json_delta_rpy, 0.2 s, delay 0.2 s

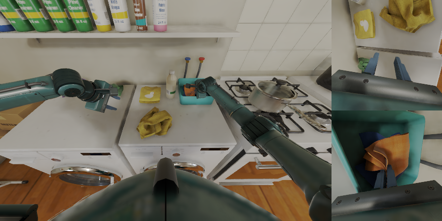R 742 -210 908, 69 1 -73, 72 11 68, 4. L 493 231 1024, 54 -17 -82, -79 24 -57, 40. Base. Head 0 45. Camera 111 0 1358, 71 0 -71, 0 -100 0

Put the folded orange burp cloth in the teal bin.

{"right": {"position": {"x": 0.1, "y": -0.4, "z": -0.5}, "rotation": {"roll": 0.3, "pitch": -0.1, "yaw": -0.5}, "grip": 0.00}}
